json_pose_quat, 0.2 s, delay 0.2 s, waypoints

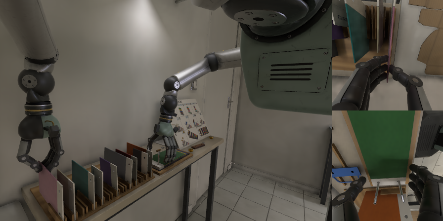R 486 -28 870, 2 21 -98, -100 0 -2, 100, tips 0 -60 144, 23 57 147, 0 57 146, -23 57 146. L 568 373 931, 0 0 -100, -1 100 0, 0, tips 0 9 144, 23 -6 147, 0 -5 146, -23 -5 146. Base. Camera 28 496 1166, 63 -77 -14, -77 -64 5
{"right": {"position": [0.486, -0.028, 0.870], "rotation": [0.081, -0.705, 0.702, 0.069], "gripper": 0.100, "thumb": [0.000, -0.060, 0.144], "index": [0.023, 0.057, 0.147], "middle": [0.000, 0.057, 0.146], "ring": [-0.023, 0.057, 0.146]}, "left": {"position": [0.568, 0.373, 0.931], "rotation": [0.001, 0.006, -1.000, 0.001], "gripper": 0.000, "thumb": [0.000, 0.009, 0.144], "index": [0.023, -0.006, 0.147], "middle": [0.000, -0.005, 0.146], "ring": [-0.023, -0.005, 0.146]}, "base": [0.000, 0.000, 0.000]}

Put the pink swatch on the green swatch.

{"right": {"position": [0.486, -0.030, 0.886], "rotation": [0.040, -0.710, 0.702, 0.038], "gripper": 0.108, "thumb": [0.000, -0.065, 0.144], "index": [0.023, 0.062, 0.146], "middle": [0.000, 0.062, 0.146], "ring": [-0.023, 0.062, 0.146]}, "left": {"position": [0.568, 0.373, 0.966], "rotation": [0.004, 0.006, -1.000, 0.005], "thumb": [0.000, -0.013, 0.132], "index": [0.023, 0.007, 0.141], "middle": [0.000, 0.007, 0.141], "ring": [-0.023, 0.005, 0.141]}}
